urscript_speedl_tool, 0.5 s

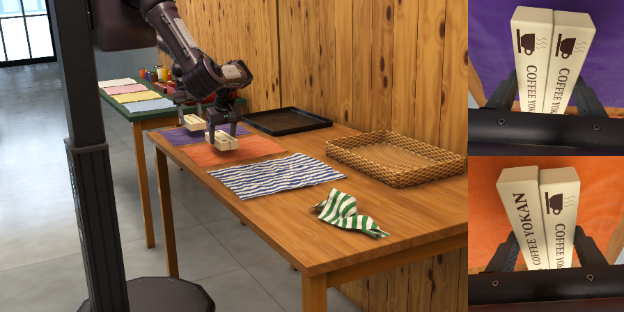R -75 529 1871, -13 94 31, -92 0 -38, 63. L -201 530 2165, 14 94 -31, 93 -1 38, 63. Base. Camera 588, -2 30 95, 100 6 0

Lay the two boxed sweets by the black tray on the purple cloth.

speedl(in_tool([-0.004, 0.005, 0.057, 0.00, 0.00, 0.00]), a=5) # right
rq_move(114) # right
speedl(in_tool([0.017, -0.007, 0.049, 0.00, 0.00, 0.00]), a=5) # left
rq_move(114) # left
set_base([0.000, 0.000, 0.000])
